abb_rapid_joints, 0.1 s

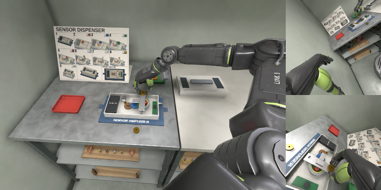R joints 104 73 -118 99 111 -41 -32, 478 -334 877, 1 0 -100, 70 72 1, 19, tips 15 30 124, 24 65 126, 6 64 125, -10 43 56, -22 42 51. L joints -19 69 71 122 107 -106 -7, 268 414 1075, 0 0 -100, -85 53 0, 96, tips 15 12 123, 21 -106 124, 4 -106 125, -13 -107 122, -28 -104 102. Torso joints 370. Base. Head -36 45. Camera 87 -48 1341, 57 -41 -71, -59 -81 0
T_ROB_R: MoveAbsJ [104.5,73.5,-118.0,99.1,110.9,-41.4,-32.1], vmax, fine, tool0;
T_ROB_R: g_MoveTo 19.4;
T_ROB_R: Set_thumb [15.5,30.0,124.3];
T_ROB_R: Set_index [23.7,65.1,125.5];
T_ROB_R: Set_middle [5.9,63.7,125.0];
T_ROB_R: Set_ring [-10.1,42.8,55.9];
T_ROB_R: Set_little [-21.8,41.7,51.0];
T_ROB_L: MoveAbsJ [-18.8,69.2,70.7,121.7,106.6,-106.4,-7.4], vmax, fine, tool0;
T_ROB_L: g_MoveTo 96.0;
T_ROB_L: Set_thumb [15.0,12.0,123.1];
T_ROB_L: Set_index [21.1,-105.7,124.2];
T_ROB_L: Set_middle [4.0,-106.2,125.3];
T_ROB_L: Set_ring [-12.5,-106.9,121.5];
T_ROB_L: Set_little [-28.1,-104.4,102.2];
Set_torso [369.5];
Set_base [0.0,0.0,0.0];
Set_head [-36.0,45.1];

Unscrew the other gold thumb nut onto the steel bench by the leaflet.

T_ROB_R: MoveAbsJ [98.9,69.4,-111.8,89.5,125.9,-53.0,-60.4], vmax, fine, tool0;
T_ROB_R: g_MoveTo 4.0;
T_ROB_R: Set_thumb [15.7,38.7,122.3];
T_ROB_R: Set_index [22.8,57.0,123.6];
T_ROB_R: Set_middle [6.1,60.5,123.5];
T_ROB_R: Set_ring [-10.3,42.9,55.6];
T_ROB_R: Set_little [-21.2,41.0,51.7];
Set_base [0.0,-0.1,0.0];
Set_head [-35.8,45.1];
